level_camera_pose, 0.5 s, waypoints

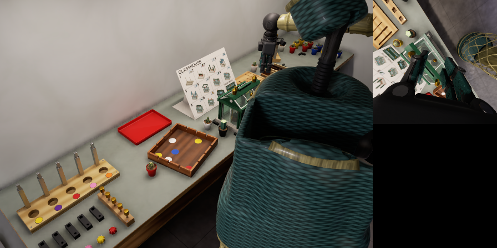R 394 780 1452, 1 100 2, -11 2 -99, 40. Base. Camera 1134, 0 62 79, 100 0 0
R599695613501600502489502401040 B500500500

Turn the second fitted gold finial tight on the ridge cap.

R600693609501600501488501401040
